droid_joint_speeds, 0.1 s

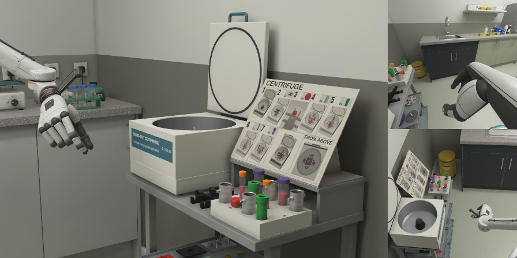R joints -9 -12 135 -81 62 137, 541 -102 187, 57 -8 -82, -7 -100 5, 33, tips 21 29 177, 21 104 178, 9 62 105, -14 57 94, -30 56 85. Torso joints 402. Base. Camera 783 -1634 531, 6 98 -19, 100 -6 0

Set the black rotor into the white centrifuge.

[0.16, 0.17, 0.02, 0.09, -0.81, -0.07, 0.75, 0.000, 0.000, 0.000, 0.000, 0.000, 0.000, 0.000, 0.000, 0.000, 0.000, 0.000, 0.000, 0.000, 0.000, 0.000, 0.000, 0.000, 0.000, 0.00]
